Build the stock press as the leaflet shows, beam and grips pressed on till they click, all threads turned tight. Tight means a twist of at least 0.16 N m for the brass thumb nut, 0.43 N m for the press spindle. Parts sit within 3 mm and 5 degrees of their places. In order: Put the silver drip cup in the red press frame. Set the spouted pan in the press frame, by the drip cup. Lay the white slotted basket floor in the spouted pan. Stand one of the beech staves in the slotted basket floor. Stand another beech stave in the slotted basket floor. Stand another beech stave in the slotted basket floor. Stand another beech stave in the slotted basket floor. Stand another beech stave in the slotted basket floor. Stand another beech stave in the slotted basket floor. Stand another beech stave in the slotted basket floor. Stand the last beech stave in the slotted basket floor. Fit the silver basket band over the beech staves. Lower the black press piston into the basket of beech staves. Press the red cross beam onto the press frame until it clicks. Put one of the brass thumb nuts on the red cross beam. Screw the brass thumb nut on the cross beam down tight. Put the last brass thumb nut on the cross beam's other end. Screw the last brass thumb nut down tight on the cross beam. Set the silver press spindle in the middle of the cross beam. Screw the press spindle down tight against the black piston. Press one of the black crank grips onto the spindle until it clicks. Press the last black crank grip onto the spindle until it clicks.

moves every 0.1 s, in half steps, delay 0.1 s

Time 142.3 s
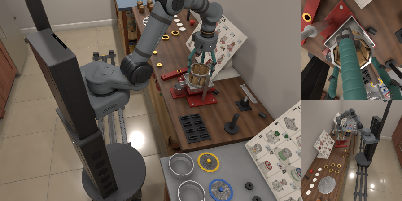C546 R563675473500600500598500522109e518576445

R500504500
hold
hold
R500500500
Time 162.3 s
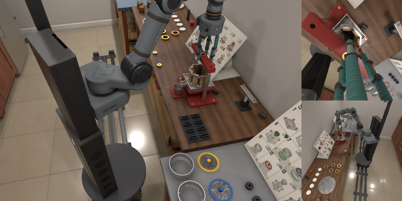C546 R565654471500600499598500521049e515573442

R500522500
R498520499
R498516499
R498514499
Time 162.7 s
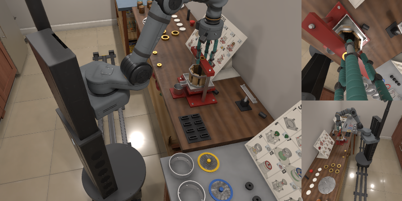C546 R565660471500600499598500521049e516574443

R501516498
R500522500
R501526498
hold
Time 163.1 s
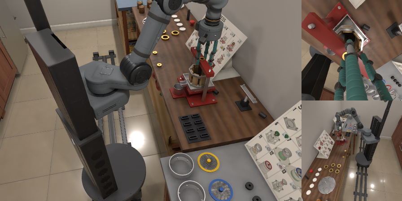C546 R565660471500600500598500521049e516574443

hold
R500512497
R500500497
R500494497
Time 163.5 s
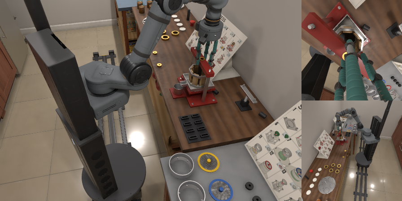C546 R565660471500600500598500521049e516574443

R500492497
R500490497
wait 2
R500494497
R500498497499500502513
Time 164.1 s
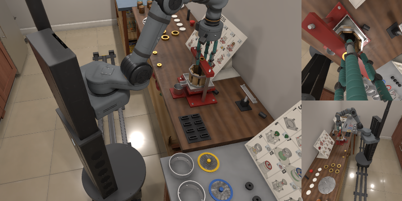C546 R565660471500600500598500521049e515573442

hold
hold
hold
R499500502
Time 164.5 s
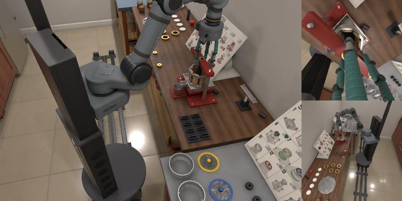C546 R565660471500600500598500521062e516574442

R499488502
R499474502
R496460505
R491450514498496499500
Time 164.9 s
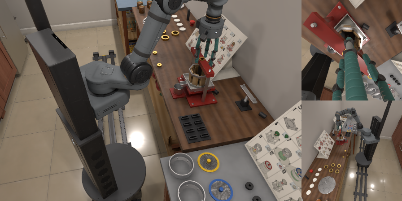C546 R565656471499600500598501521062e515573443

R476454538498492499500
R459466565500486500484e484498526
R448478584500482500500
R443486590500482500500
